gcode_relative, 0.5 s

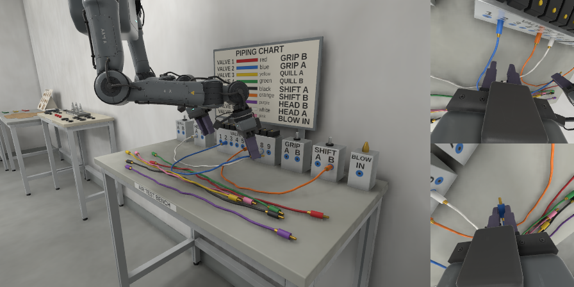R 468 -330 85, 27 -13 -95, -4 -99 12, 14. L 349 -89 118, 37 -12 -92, 54 -78 32, 27. Base. Camera 215 -1103 344, 15 95 -26, 99 -16 -3

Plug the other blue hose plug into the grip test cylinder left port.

T1 G91 G1 X61.1 Y14.0 Z4.9 A-4.2 B1.6 C27.7 S0.0
